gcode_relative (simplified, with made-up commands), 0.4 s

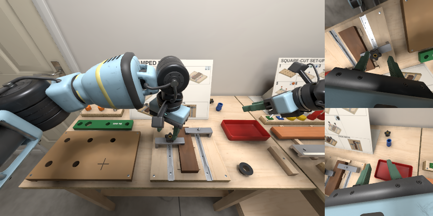R 526 -333 168, 62 28 -73, 40 -91 0, 45. L 452 -17 113, -1 2 -100, 55 83 1, 52. Base. Head 0 40. Camera 215 0 423, 77 0 -64, 0 -100 0

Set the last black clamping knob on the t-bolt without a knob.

T1 G91 G1 X75.7 Y7.4 Z-35.4 A-1.6 B3.4 C1.9 S51.4
T2 G91 G1 X0.6 Y29.8 Z6.1 A2.0 B3.0 C15.9 S52.1
